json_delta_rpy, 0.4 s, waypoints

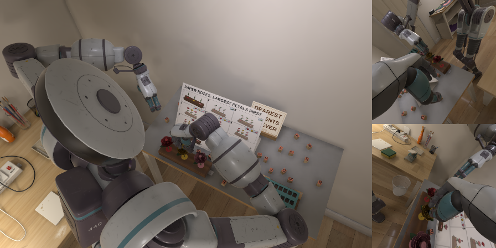R 365 130 154, 0 0 -100, -23 97 0, 3, tips 21 45 153, 34 67 154, 9 70 155. L 383 400 191, 1 0 -100, 9 100 0, 50, tips 22 -23 153, 33 -93 154, 9 -93 154. Base. Camera 53 -397 1200, 31 48 -82, 77 -63 -8

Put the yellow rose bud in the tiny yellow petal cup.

{"right": {"position": {"x": 0.3, "y": 0.0, "z": -2.8}, "rotation": {"roll": 0.2, "pitch": 0.4, "yaw": -0.6}, "grip": 0.00, "thumb": {"thumb_x": -0.2, "thumb_y": 6.7, "thumb_z": -2.0}, "index": {"index_x": -0.9, "index_y": -2.1, "index_z": -0.8}, "middle": {"middle_x": -1.1, "middle_y": -4.1, "middle_z": -2.1}}, "left": {"position": {"x": 0.1, "y": 0.1, "z": -0.6}, "thumb": {"thumb_x": 0.1, "thumb_y": 0.6, "thumb_z": 0.5}, "index": {"index_x": 0.0, "index_y": 0.6, "index_z": -0.2}, "middle": {"middle_x": 0.0, "middle_y": 0.3, "middle_z": -0.2}}, "base": {"forward": -0.4, "left": -0.4, "turn_left": 0.0}}
